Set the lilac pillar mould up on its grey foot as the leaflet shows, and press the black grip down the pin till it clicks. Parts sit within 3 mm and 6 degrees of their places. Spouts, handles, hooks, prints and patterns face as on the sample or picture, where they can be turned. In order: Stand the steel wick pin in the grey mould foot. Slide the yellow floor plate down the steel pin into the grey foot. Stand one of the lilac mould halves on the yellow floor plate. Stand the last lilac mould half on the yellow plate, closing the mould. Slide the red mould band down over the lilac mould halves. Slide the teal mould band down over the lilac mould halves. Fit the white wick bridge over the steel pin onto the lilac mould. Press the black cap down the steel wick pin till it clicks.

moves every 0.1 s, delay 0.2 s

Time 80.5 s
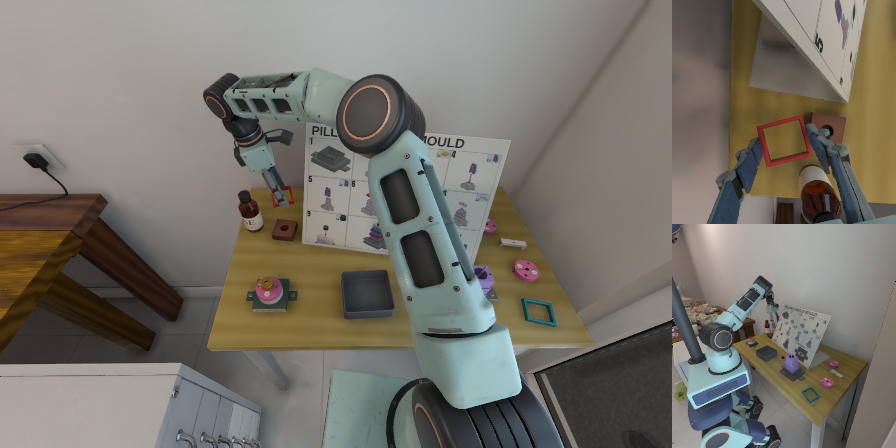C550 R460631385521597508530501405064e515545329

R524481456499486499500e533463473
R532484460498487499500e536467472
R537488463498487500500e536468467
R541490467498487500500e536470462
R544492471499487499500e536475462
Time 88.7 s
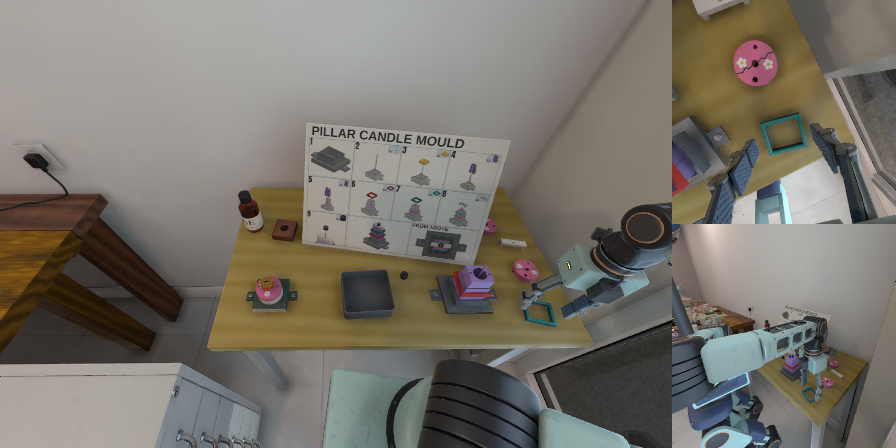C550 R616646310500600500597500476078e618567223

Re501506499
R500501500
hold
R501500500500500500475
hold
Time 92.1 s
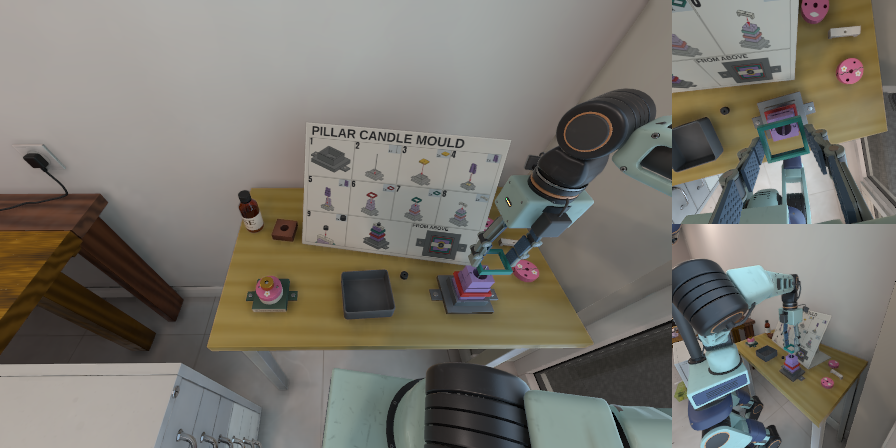C550 R577613321500600499600500500060e614545242

hold
R500506501
R500514501
R500521500
R500524500
R500521499
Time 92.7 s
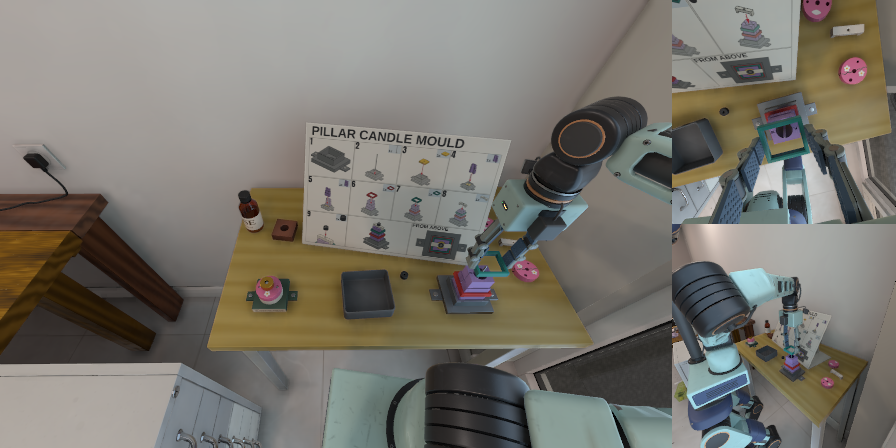C550 R576617322499600499600501500060e615546243

R500515500e504508501
R500514500
R500516500
R500516500
R500513499
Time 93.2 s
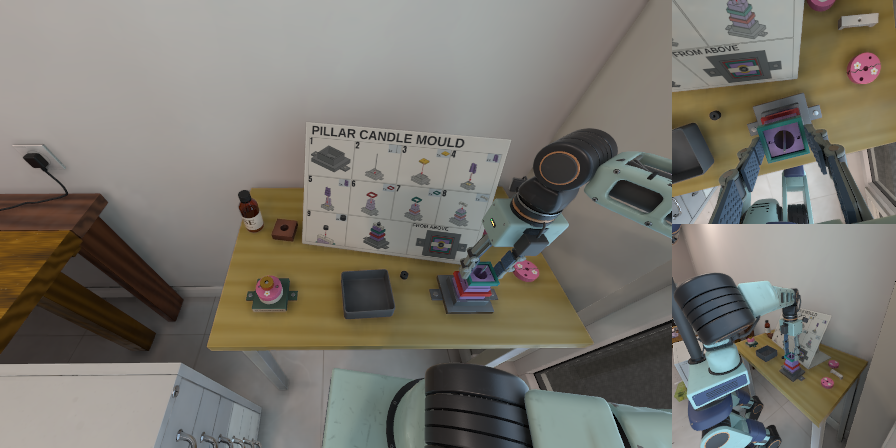C550 R576627322499600500600501500060e616549244

R500507499500499500500
hold
hold
R500503500500500500500
R500501500500500500513
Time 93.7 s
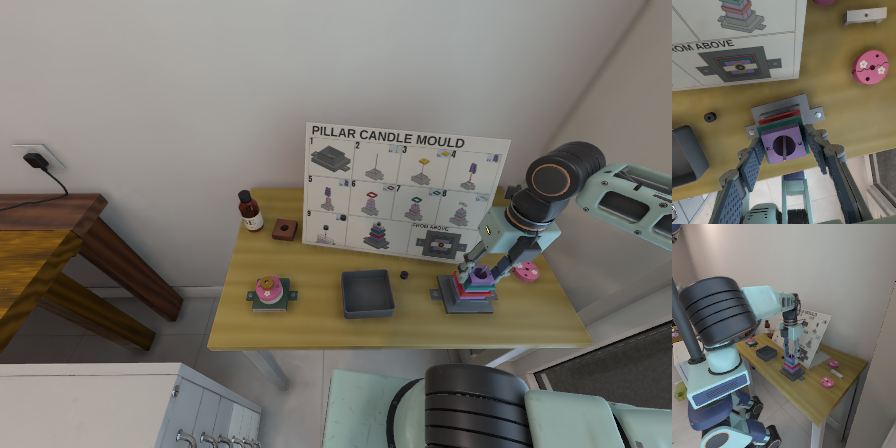C550 R576631322500600500600500501060e617550245

hold
hold
hold
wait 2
R500498500
R500493500
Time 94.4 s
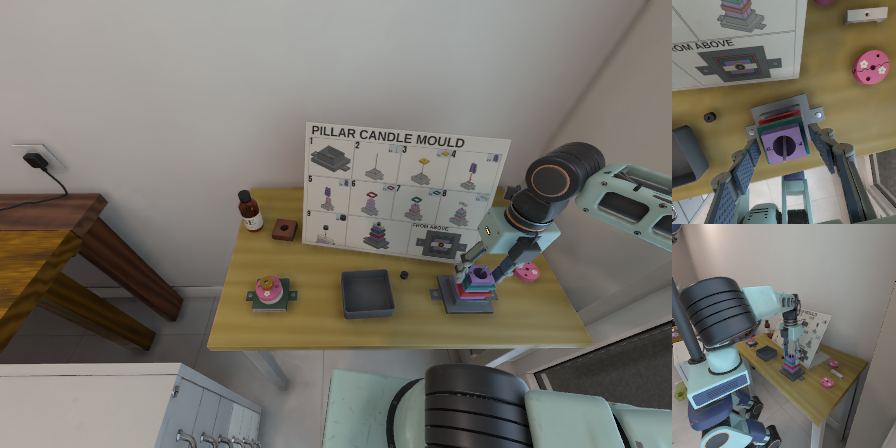C550 R576631321499600500600501501073e617550245

R500487500
R500476500e497494496
R500466501e496492496
R504466503e495491498
R509471508500501500500e496492502
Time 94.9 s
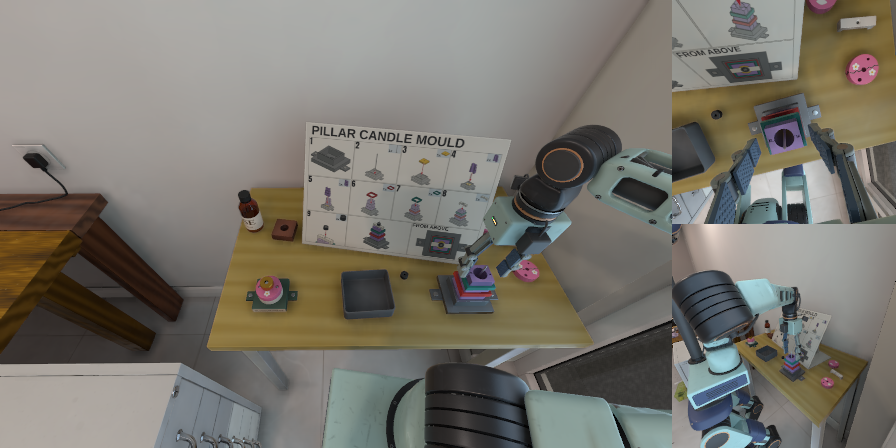C550 R576623322500600500600500501073e616548243

R521480518500503500500
R532488527499503500508
R539496532499503500500
R541502534500504500500e506508523
R541509534501504499500e507513524
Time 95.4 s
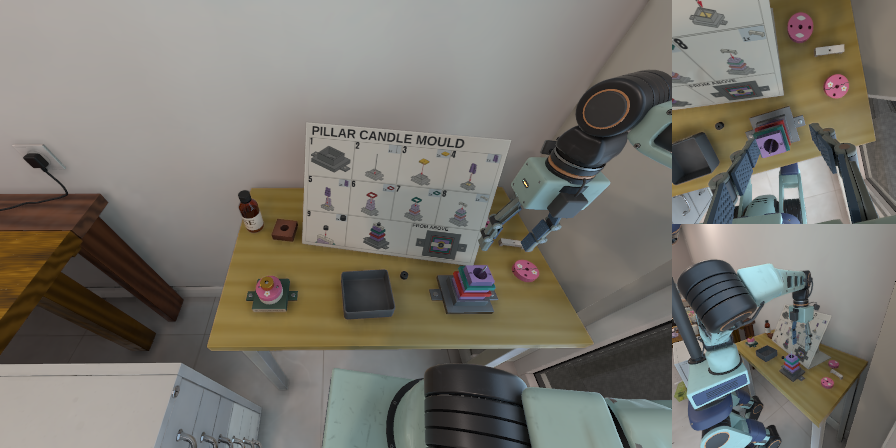C550 R587611331499600499600501497080e614545247

R541515533501504499500e506513525
R539521532501504499500e506515525
R537526530501503499500e506518525
R532534527501503499500e506521523
R527540523501504499500e506523520
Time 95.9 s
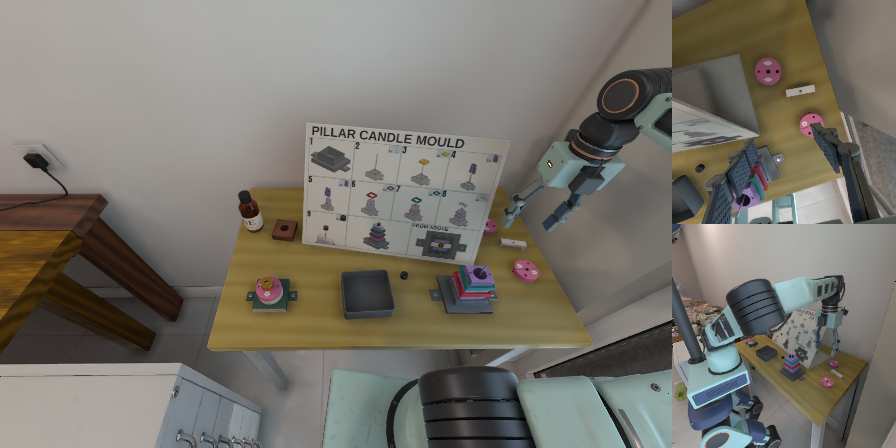C550 R609618349498600499599502490081e618552261

R520544517501504498500e506523515
R513542510501503498500e506522509
R506531505501502499500
R502521502
R500510501
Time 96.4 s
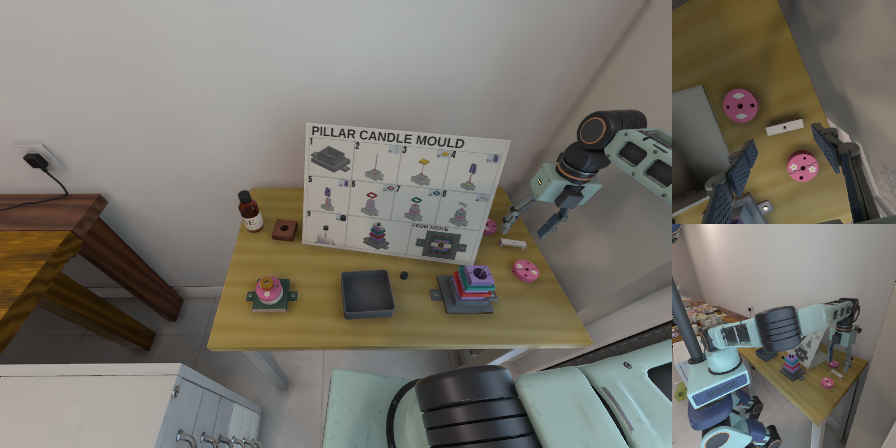C550 R620639358499600499599501484081e621564271

hold
hold
hold
R500504499
R500508499500501500500
R501512500
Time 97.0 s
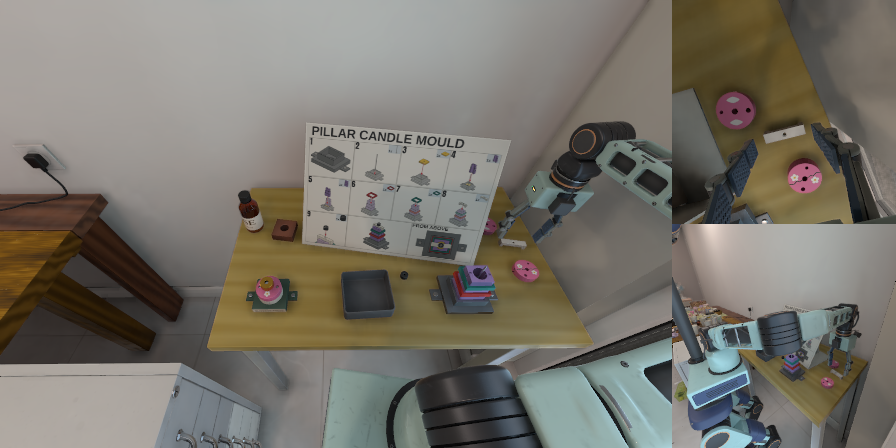C550 R621643359500600500599500483081e621566271

R500515500
R500514500
R500509500
R500504500
hold
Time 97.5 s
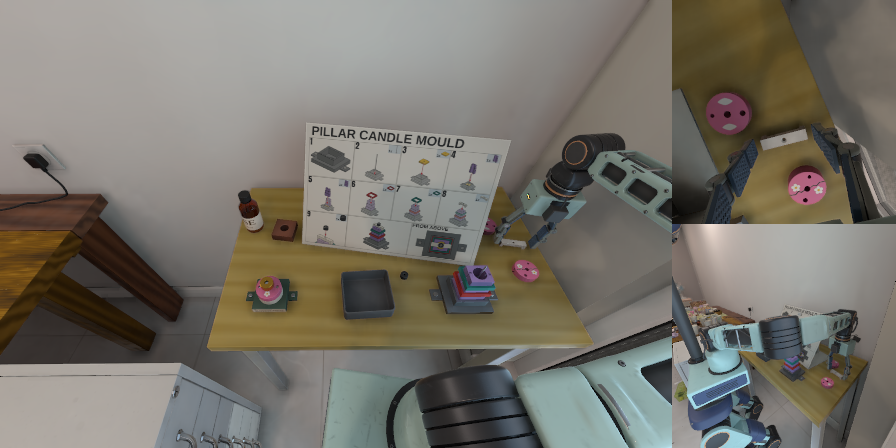C550 R621649358500600500598500482081e622568271

R500500500
R500500500500500500479
hold
hold
hold
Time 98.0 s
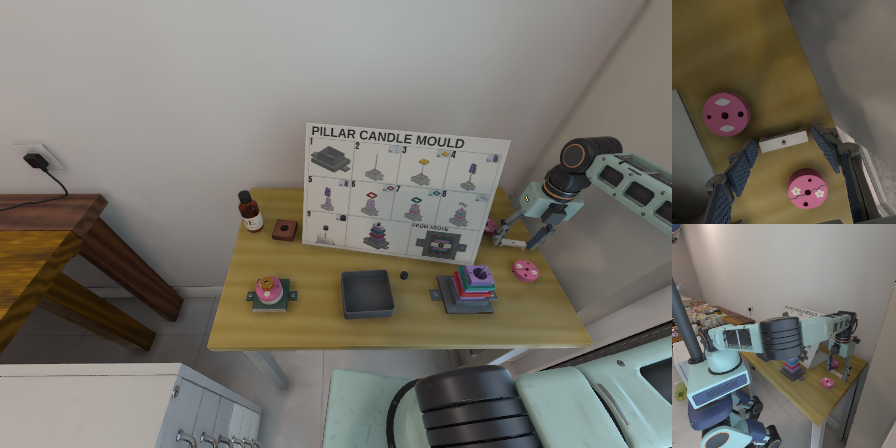C550 R621651358500600500598500482078e622569271

hold
hold
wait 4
R500495500e500500500
R500487500e499496500
R498476498500499500500e498490497
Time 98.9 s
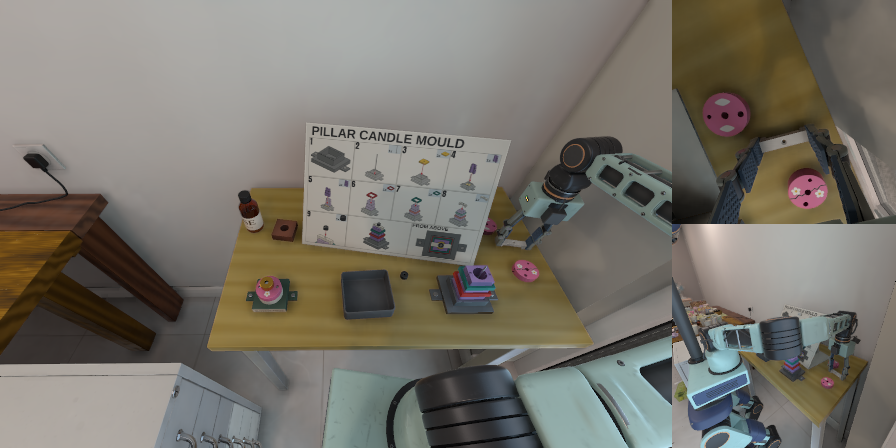C550 R621650358500600500598500482064e622569271

R494466495500497500500e497484494
R488460490500497500500e496479490
R483459485499497500500e495477486
R477462481499497500500e494478483
R472467477499497501500
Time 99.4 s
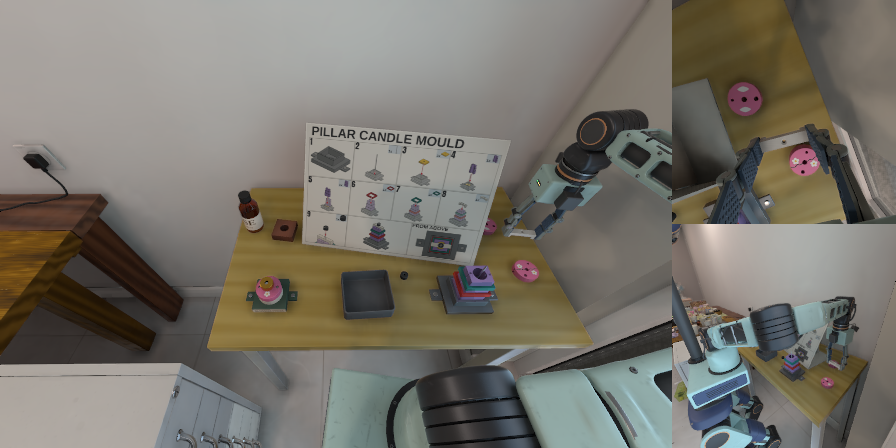C550 R617634355500600500599500486064e621562268

R469472474499496501500
R466476472500496501500e495484477
R464481471500496501500e495487477
R464485470499497501500e494488479
R463488470499497501500e494490480
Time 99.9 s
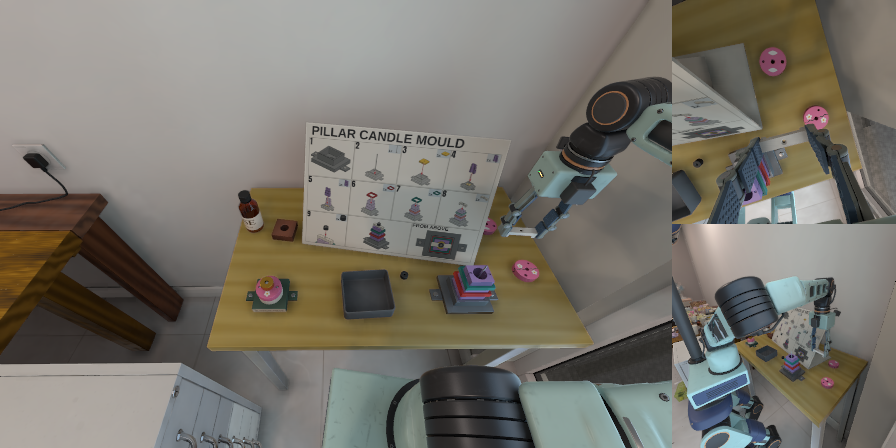C550 R603618343500600500600500492064e618550256

R463492470499497501500e495492481
R465496471499497501500e496495483
R470500475499497502500
R479503483499498502500
R488505491
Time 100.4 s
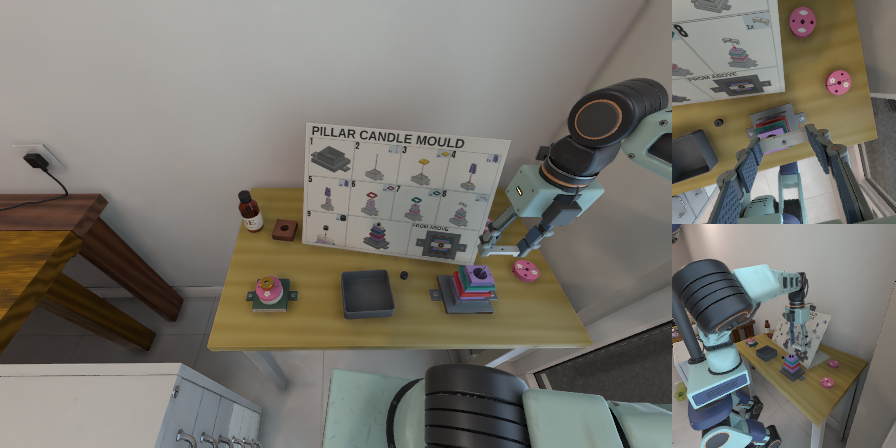C550 R581612325501600500600499499064e614545245

R495504497
R499502499500499500500
hold
R500500500500500500500
hold
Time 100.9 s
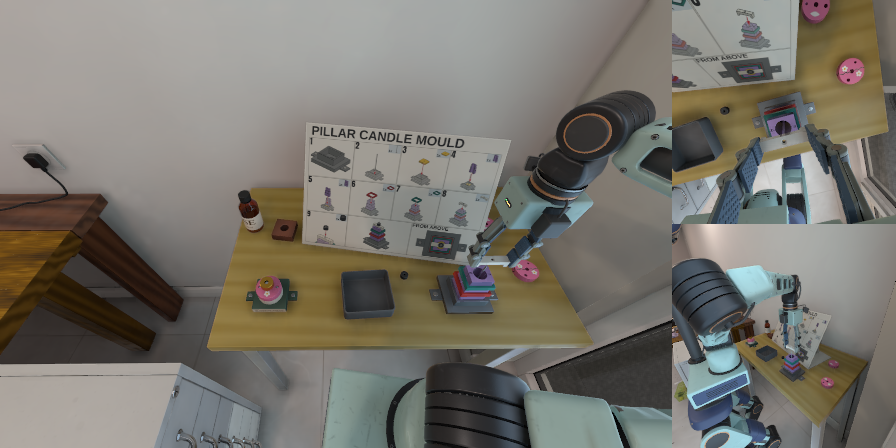C550 R576614321500600500600500501064e614545242

R500504501
R500508501
R500510500
R499511500
R499512500
R500513500
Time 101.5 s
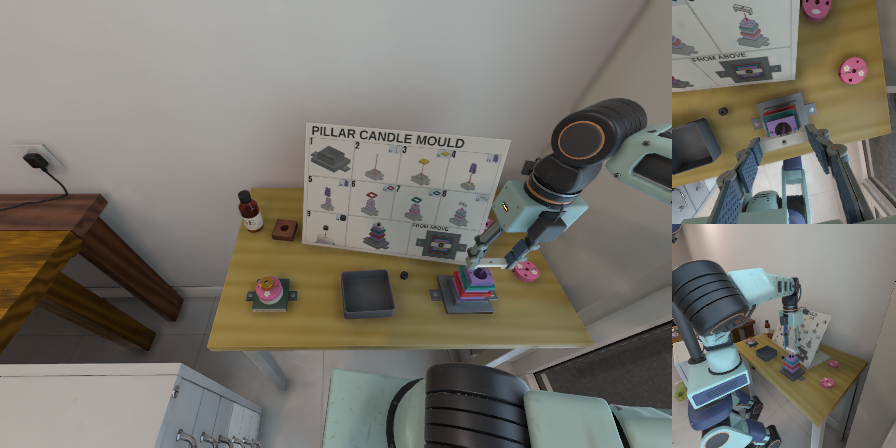C550 R576617321499600499600501501064e614545243

R500513500e504507501
R500513500
R500510500
R500507500
R500504500
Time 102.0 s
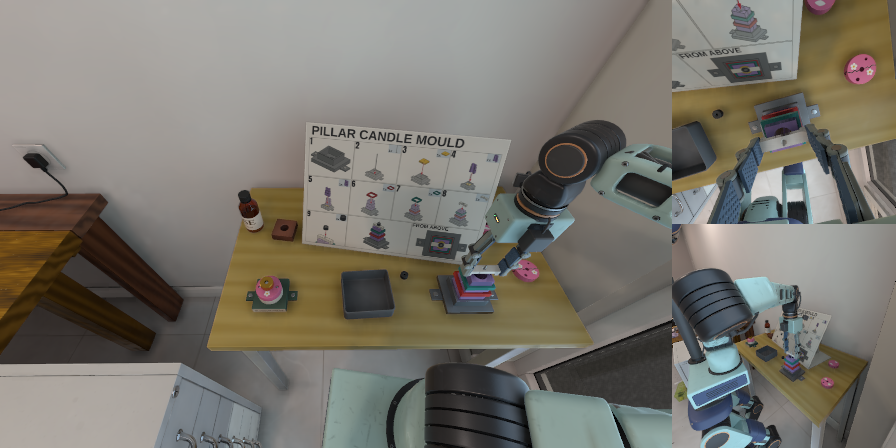C550 R576624322499600499600501501064e616548244

hold
hold
R500500500500500500513
hold
hold
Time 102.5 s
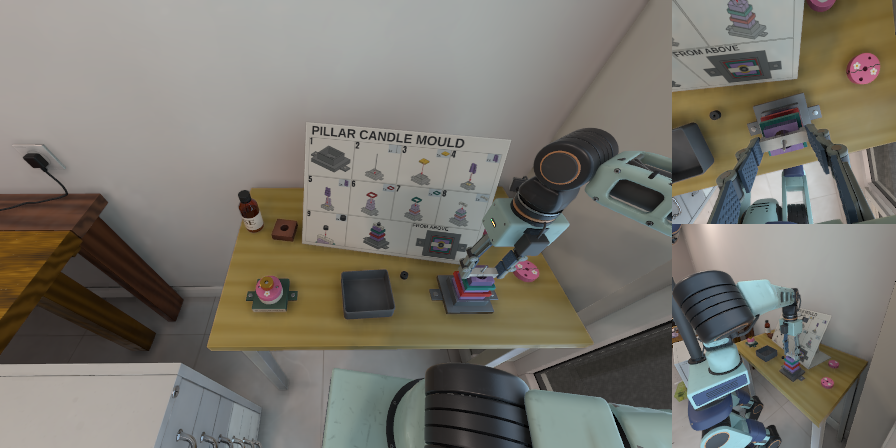C550 R576626322500600499600500501064e616548244

hold
R500499500
R500495500
R500488500
R500478500
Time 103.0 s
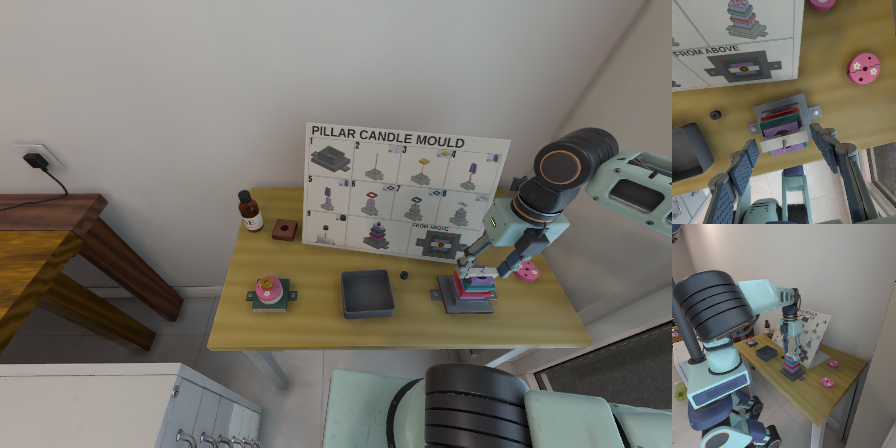C550 R576625321499600499600501501077e616548244

R498472500500502500500e495491498
R491476503500506500500
R482484507500510500460
R471494511500514500460
R464502513500516500460
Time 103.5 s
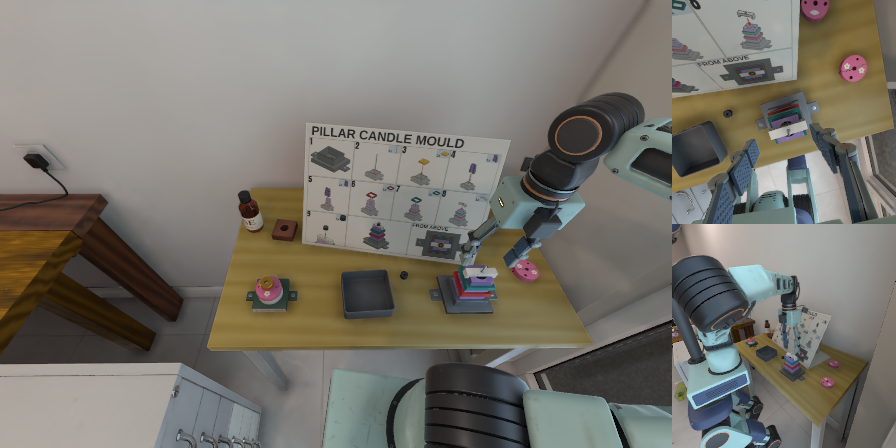C550 R573614323499600500600501494077e613544243

R462510514500517500500e485479531
R463517514500517501500e485483532
R466523512500517501500e484484532
R469528511500518501500e484486531
R474533510501518501500e484489531
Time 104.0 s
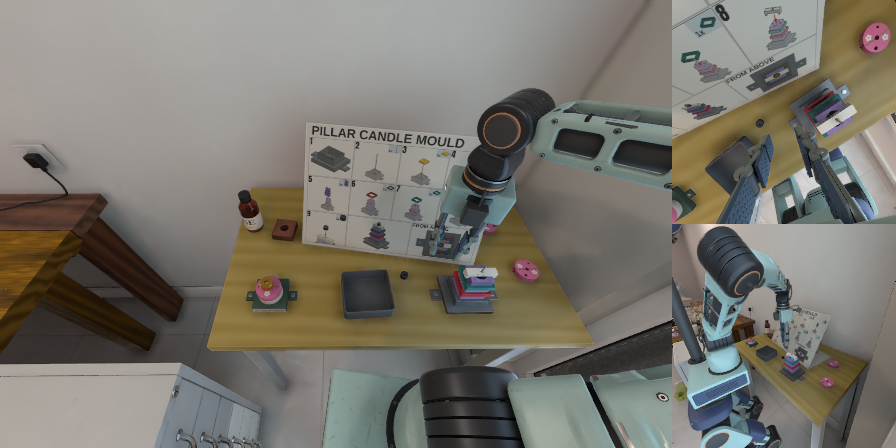C550 R554618329500600499593500464035e605531258

R480536508501517500500e485493529
R486535505501516500500e489497526
R491534503501514501500
R496525501501510501500
R499515500501506501500
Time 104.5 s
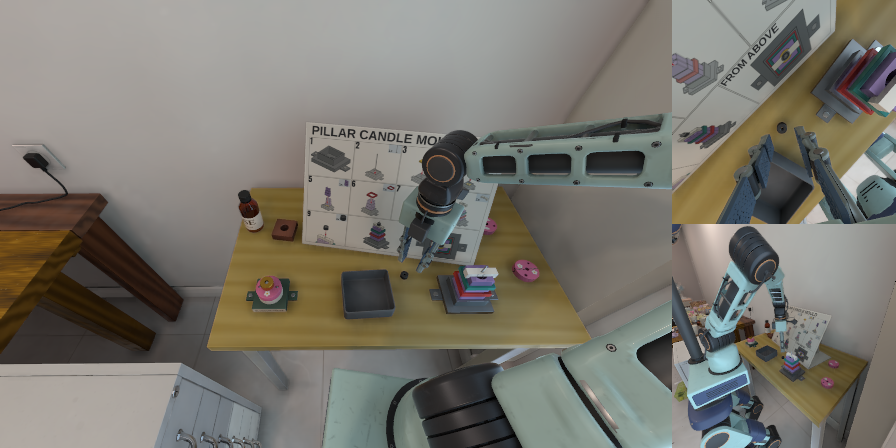C550 R544635333501600499578499438035e596526276

R500507500500503500500
R500502500500501500500
hold
hold
hold
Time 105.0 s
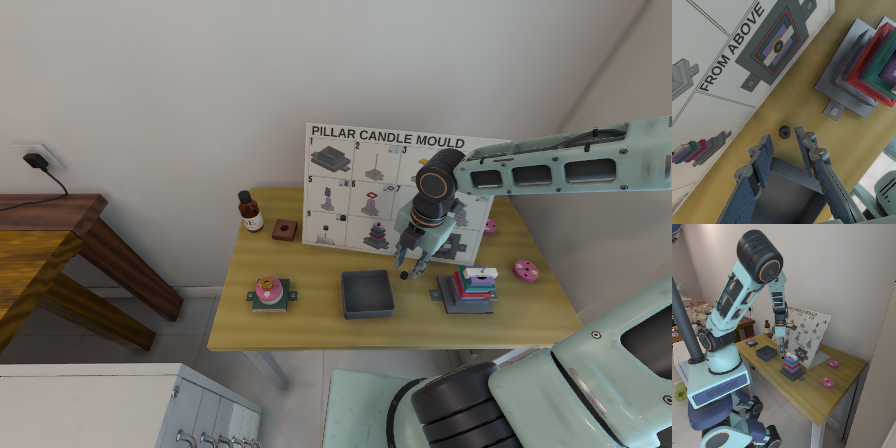C551 R542643334500600499571500430035e594526281

R500504500
R500508500
R500512500
R500515500
R500513499
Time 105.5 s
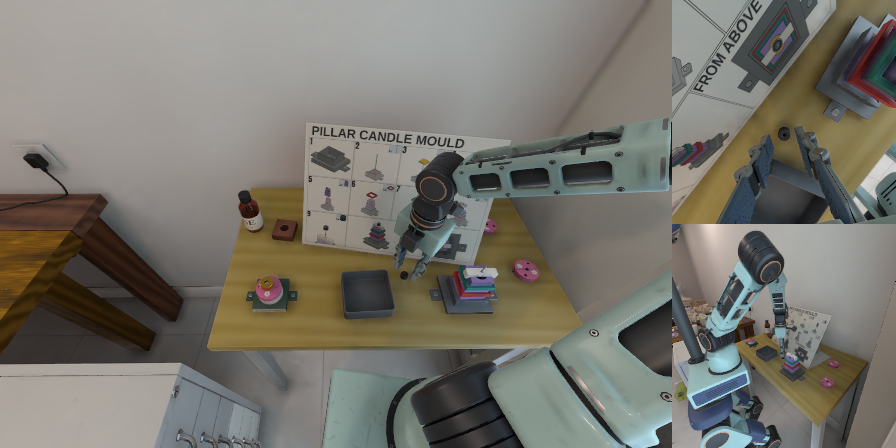C550 R542645334500600499571500430035e594527282

R500509500e503505506
R500505500
hold
hold
R500499500500500500465
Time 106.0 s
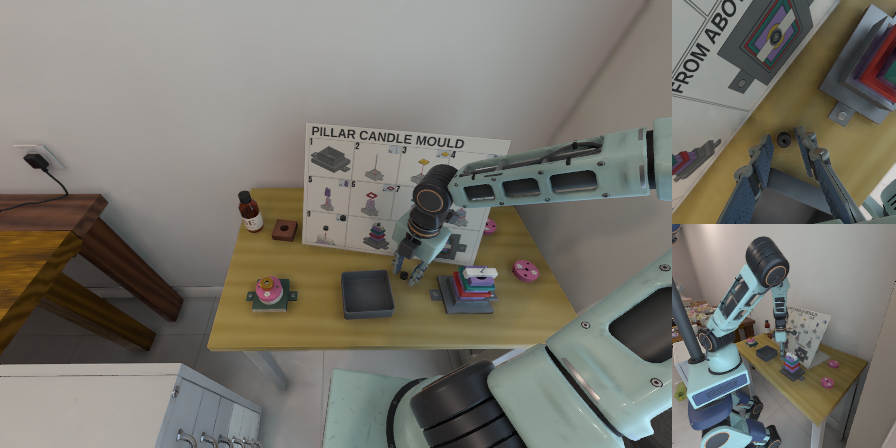C550 R542651333500600499571500430035e595529286

hold
hold
hold
hold
hold
hold
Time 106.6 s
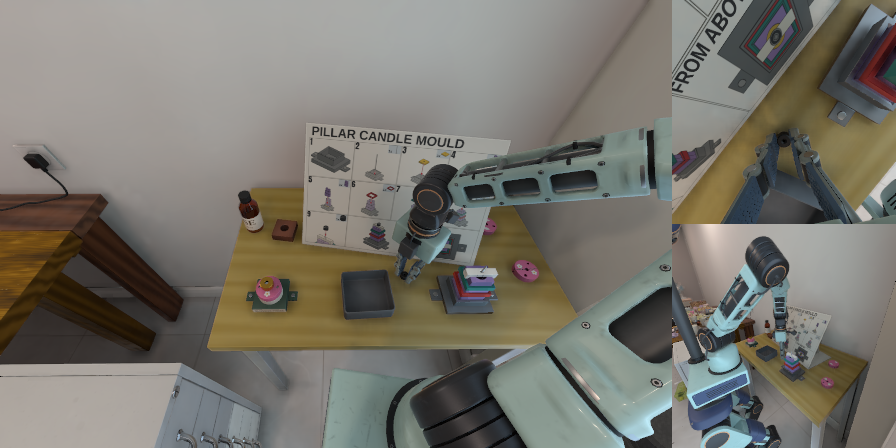C550 R542650334500600499571500430018e595529285

hold
hold
hold
R500494500
R501486500
R503473499e500491480
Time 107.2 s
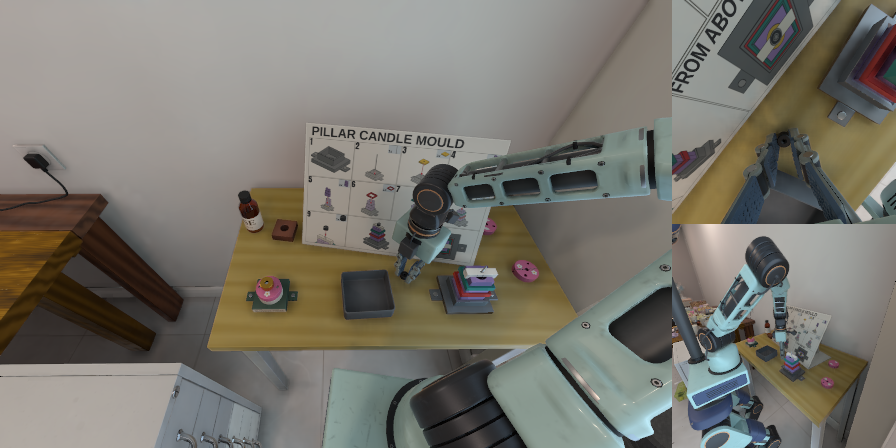C550 R542650333500600499571500430018e595529285

R505462498e501490471
R512456495e503491464
R518455493e506494459
R527457490e509499457
R533462488e510503457
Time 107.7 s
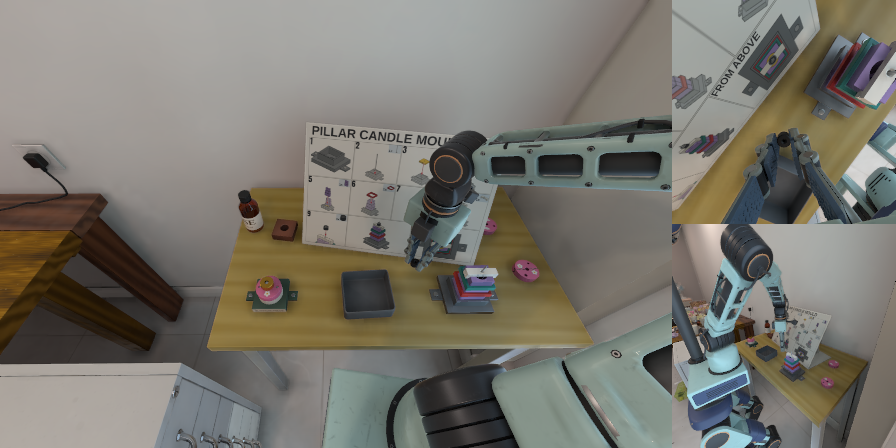C550 R546631332500600500571500430018e595524272

R539469486e511507458
R543475484e511511461
R542484485e509512466
R539492486e507511472
R527500491e505508483
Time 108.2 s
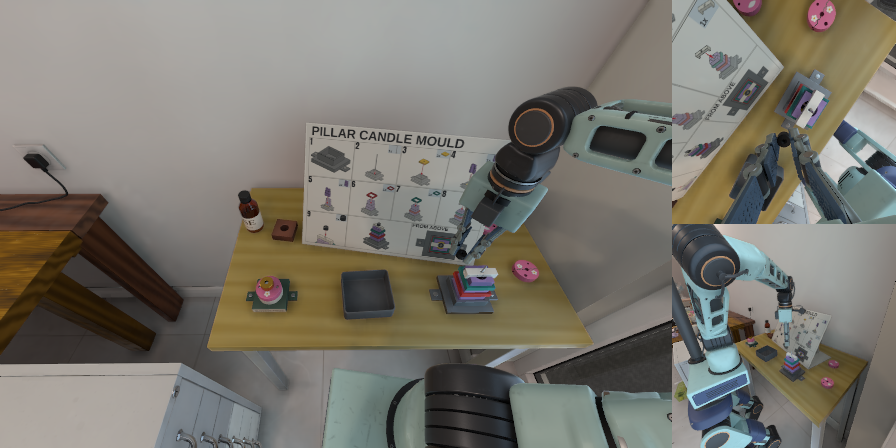C550 R564614326499600500571501430018e601527248

R516505495
R507504498
hold
hold
hold
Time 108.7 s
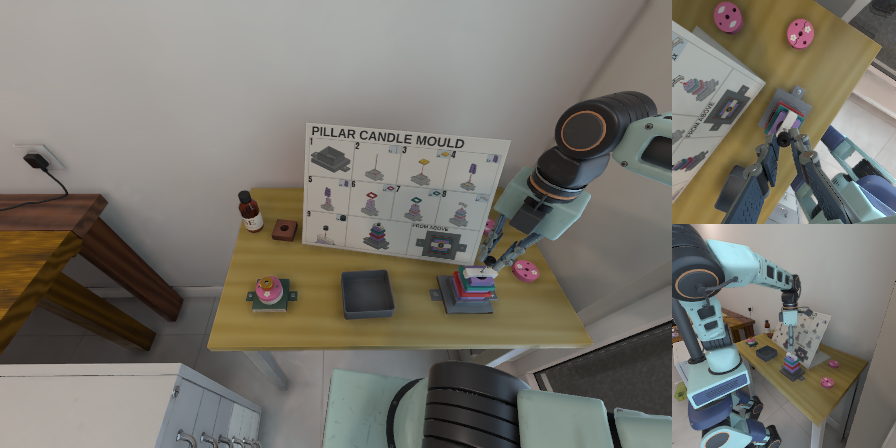C550 R576614322499600500571500430018e603531239

R500504500
R500508500
R500509500
R500508500
R500509500
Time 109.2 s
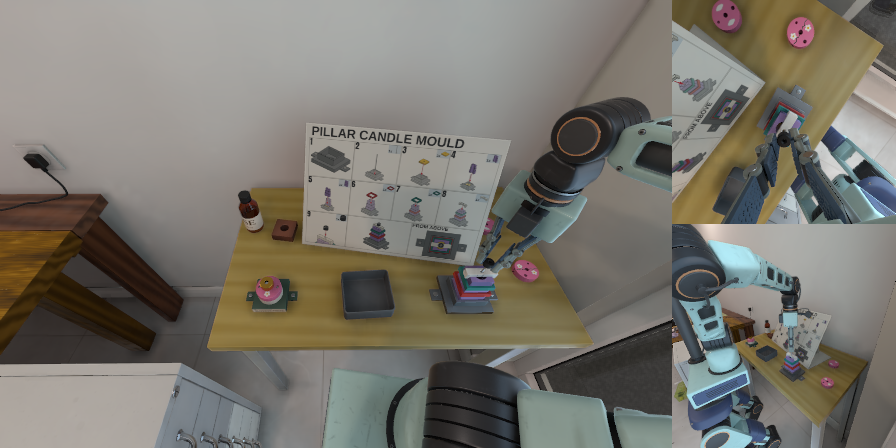C550 R576615322499600499571500430018e604531240

R500510500
R500511500
R500510500
R500510499
R500510498
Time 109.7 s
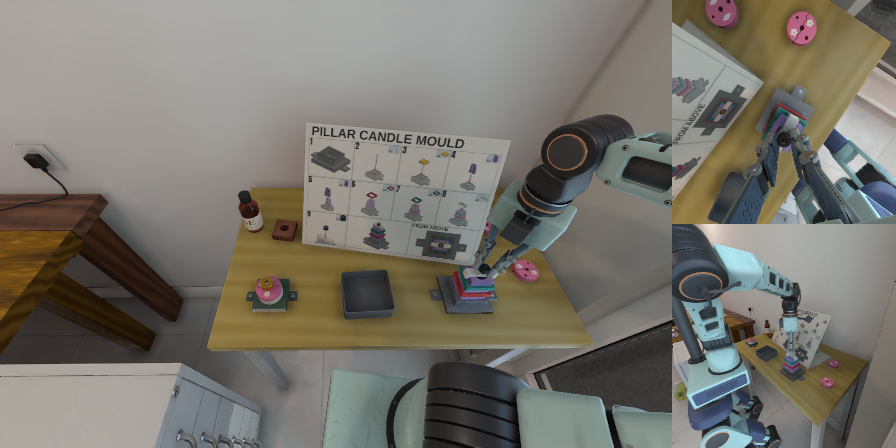C550 R576621321499600499571500430018e604532241

R500513498499500500500e504506503
R500515498e505506504
R500515499
hold
hold
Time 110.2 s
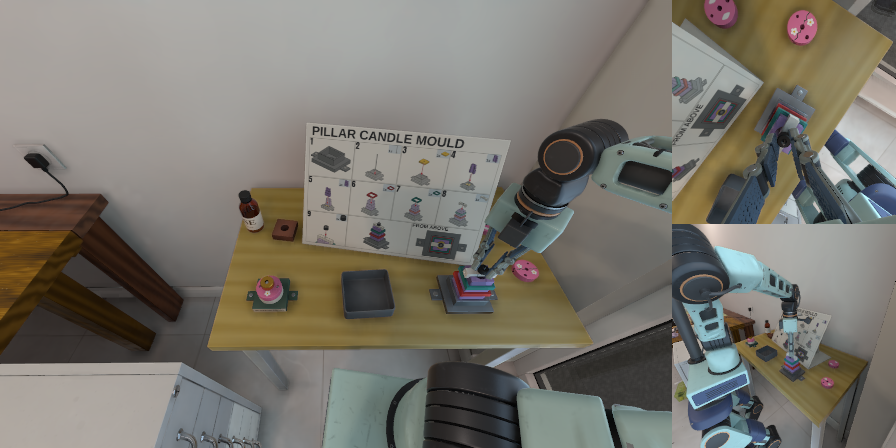C550 R576622322500600500571500430018e605532242

hold
R500510499
R500507499
R500504500500500500500
R500502500500500500513
R500501500
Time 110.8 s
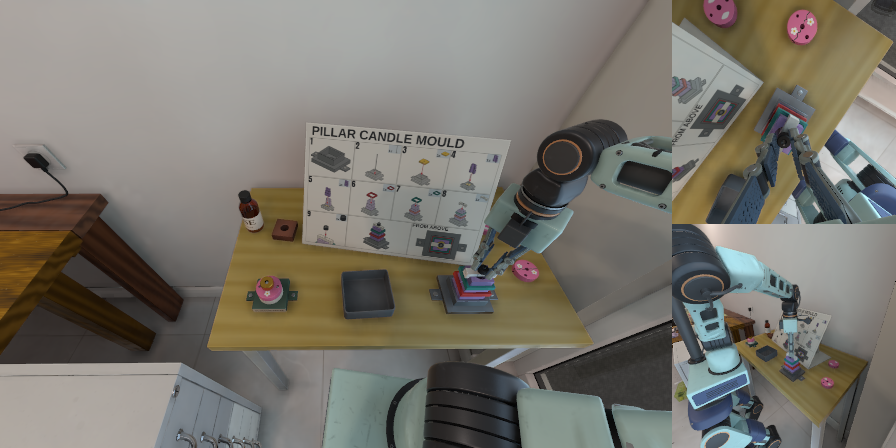C550 R576622322500600500571500430018e605532242

hold
hold
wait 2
R500499500
R500494500
R500488500500500500539
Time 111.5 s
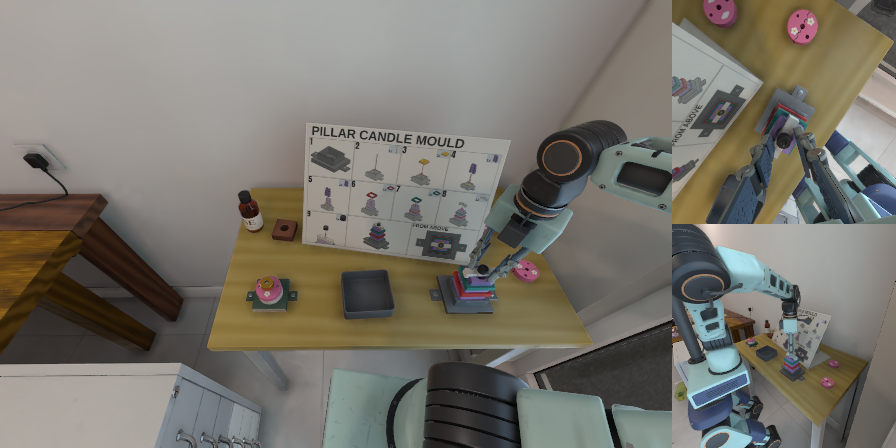C550 R576623322500600500571500430031e605532241

R499482499
R499477498
R497472493e495498488
R493469486e494499484
R489472479
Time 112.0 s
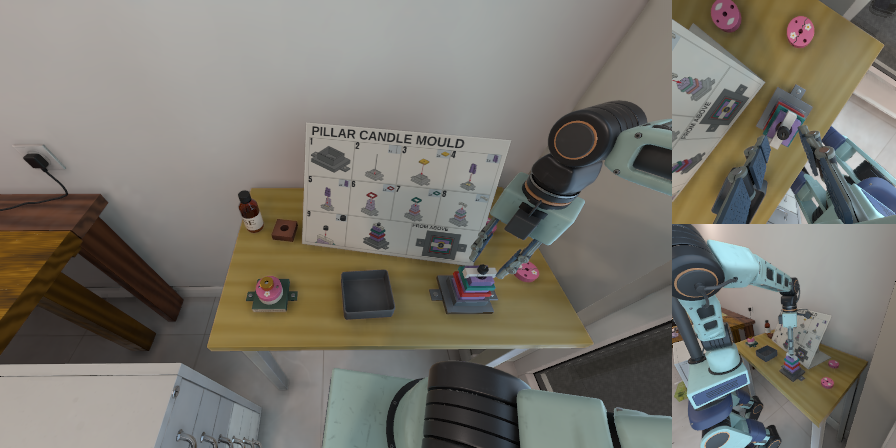C550 R576616321500600500571500430045e603530239

R487477475
R489485480
R493491487
R497497494
hold
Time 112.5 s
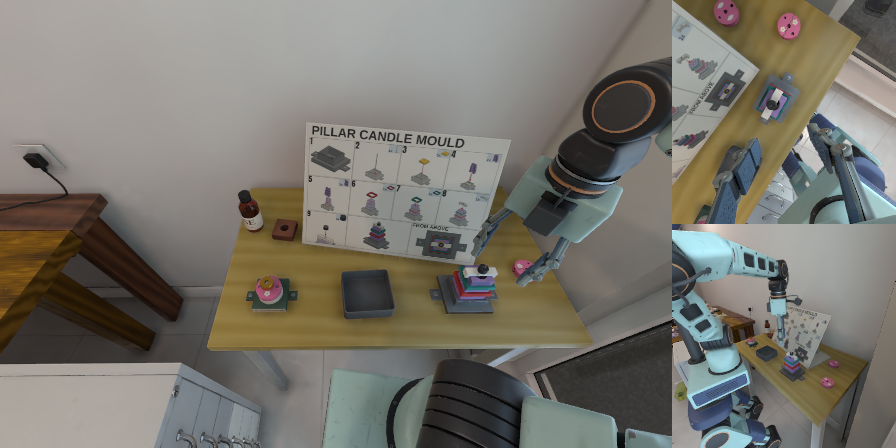C550 R571601311500600500571500430070e599530228

R500500500
hold
hold
hold
hold
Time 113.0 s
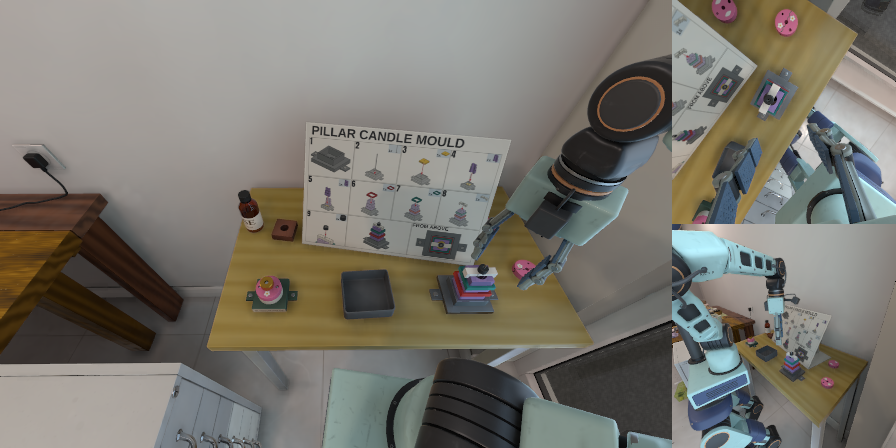C550 R570600309500600500571500430070e599530227

hold
hold
hold
hold
hold
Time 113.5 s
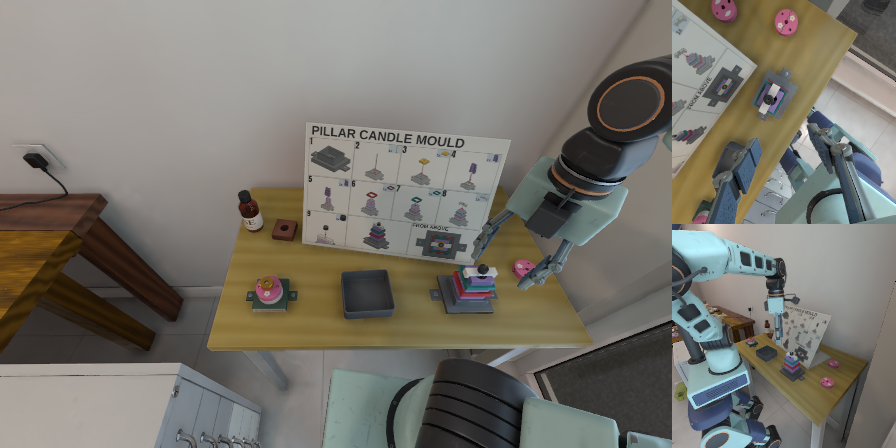C550 R570600309500600500571500430070e599530227

hold
hold
hold
hold
hold
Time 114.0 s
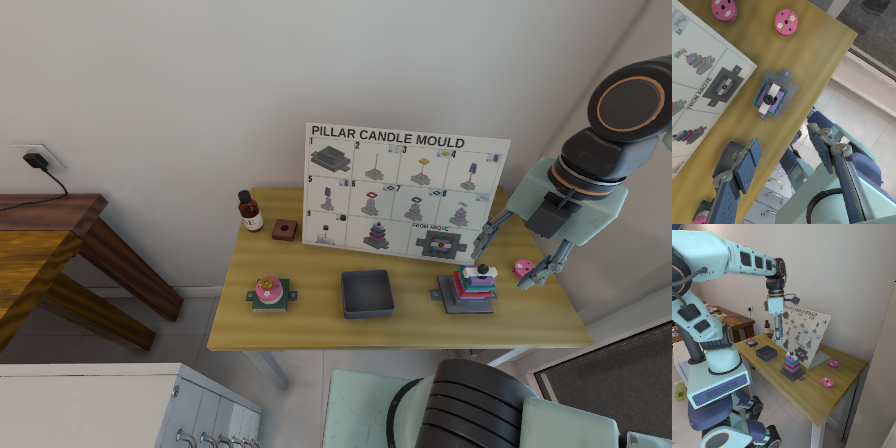C550 R570600309500600500571500430070e599530227

done
